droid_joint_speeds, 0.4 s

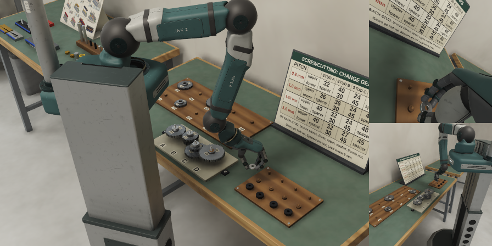R joints 69 78 123 -59 0, 203 -339 78, 1 -2 -100, 35 -94 2, 16, tips 15 31 124, 26 61 125, 6 62 125. Torso joints 980. Base. Camera -1077 -696 1173, 75 35 -56, 36 -93 -9

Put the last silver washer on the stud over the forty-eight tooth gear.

[-0.54, 0.05, 0.36, -0.42, -0.01, 0.99, 0.004, 0.000, -0.002, 0.000, -0.003, 0.000, 0.000, 0.000, 0.000, 0.000, 0.000, 0.000, 0.000]
